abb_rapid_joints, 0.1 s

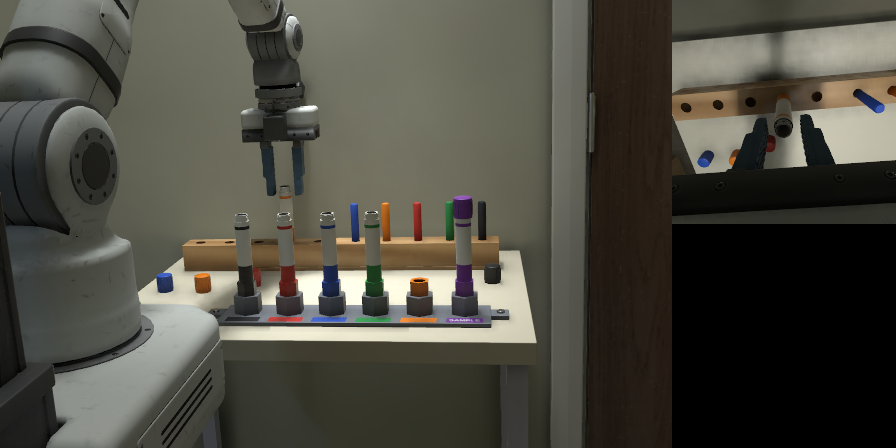R joints 9 35 96 0 50 -8, 617 -86 129, 0 0 -100, -1 -100 0, 32. Torso joints 536. Base. Camera -590 -374 353, 96 17 -23, 16 -99 -5
MoveAbsJ [8.7,34.7,95.8,-0.3,49.8,-8.2], vmax, fine, tool0;
g_MoveTo 32.2;
Set_torso [535.9];
Set_base [0.0,0.0,0.0];

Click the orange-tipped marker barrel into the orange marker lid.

MoveAbsJ [8.6,36.5,96.6,-0.3,47.1,-8.1], vmax, fine, tool0;
Set_base [-0.1,0.0,0.0];
